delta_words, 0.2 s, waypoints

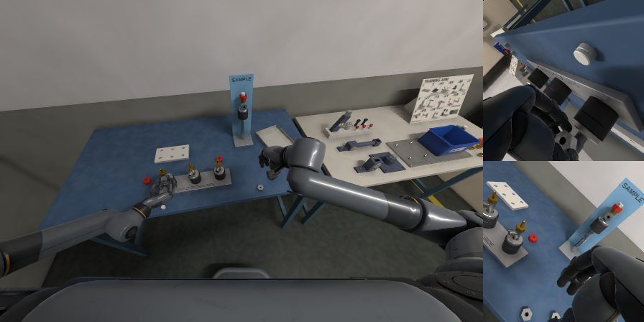R 99 484 337, -1 100 0, -37 0 93, 43, tips 17 17 123, 26 77 124, 6 76 124, -13 40 67. L -339 609 364, -19 -1 98, -92 -33 -18, 21, tips 17 -28 123, 25 -65 124, 6 -66 124, -13 -41 66. Base. Head 0 52. Camera 697, 0 79 62, 100 0 0

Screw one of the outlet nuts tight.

R right 0 open 1t500499500i500500500r500500500 L up 1 near 1 tipnear 4 tipleft 17 close 17t502477492i499513496m500511496r500500497 B500500500
